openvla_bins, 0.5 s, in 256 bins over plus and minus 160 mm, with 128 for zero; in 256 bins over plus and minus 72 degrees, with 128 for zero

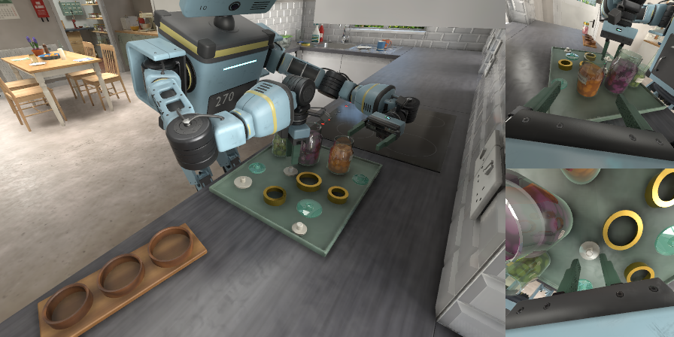R 123 -38 755, 2 81 58, 24 56 -79, 36. L 371 -98 796, -82 52 -24, -51 -49 71, 102. Base. Camera 1381, -2 -82 -57

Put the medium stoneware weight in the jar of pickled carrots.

129 150 145 128 128 128 84 128 128 128 128 128 128 236 128 128 128
